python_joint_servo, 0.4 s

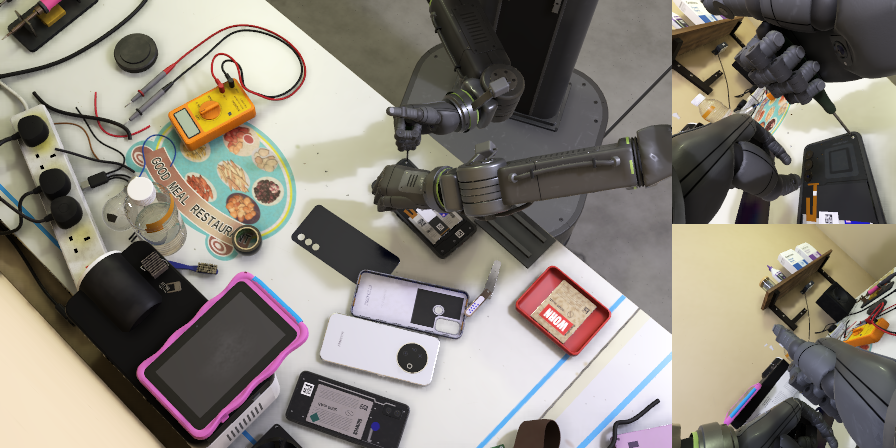R joints -10 -1 -40 99 74 78 -4, 434 -95 135, 100 -3 9, -5 -99 15, 0, tips 59 78 67, 19 36 49, 5 34 43, -10 33 39, -23 30 41. L joints 66 18 -98 82 102 -29 -44, 455 -98 38, 0 -21 -98, 0 98 -21, 6, tips 12 -26 105, 13 -52 105, 5 -37 62, -8 -34 56, -18 -33 50. Torso joints 717. Base. Camera 1045 67 1380, -36 -16 -92, -34 94 -3
right.servo_j([-0.170, -0.022, -0.705, 1.723, 1.283, 1.369, -0.064])
right.gripper.move(0.000)
right.move_thumb(0.059, 0.078, 0.067)
right.move_index(0.019, 0.036, 0.049)
right.move_middle(0.005, 0.034, 0.043)
right.move_ring(-0.010, 0.033, 0.039)
right.move_little(-0.023, 0.030, 0.041)
left.servo_j([1.152, 0.317, -1.714, 1.432, 1.783, -0.515, -0.771])
left.gripper.move(0.006)
left.move_thumb(0.012, -0.026, 0.105)
left.move_index(0.013, -0.052, 0.105)
left.move_middle(0.005, -0.037, 0.062)
left.move_ring(-0.008, -0.034, 0.056)
left.move_little(-0.018, -0.033, 0.050)
torso.move(0.717)
base.move(0.000, 0.000, 0.000)

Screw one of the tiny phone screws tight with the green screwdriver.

right.servo_j([-0.205, 0.082, -0.731, 1.818, 1.334, 1.224, -0.044])
right.move_thumb(0.054, 0.081, 0.067)
right.move_index(0.019, 0.037, 0.047)
right.move_middle(0.005, 0.037, 0.044)
right.move_ring(-0.010, 0.035, 0.039)
right.move_little(-0.024, 0.031, 0.040)
left.servo_j([1.152, 0.316, -1.715, 1.431, 1.782, -0.514, -0.771])
left.move_thumb(0.012, -0.026, 0.104)
left.move_index(0.013, -0.053, 0.105)
left.move_middle(0.005, -0.037, 0.063)
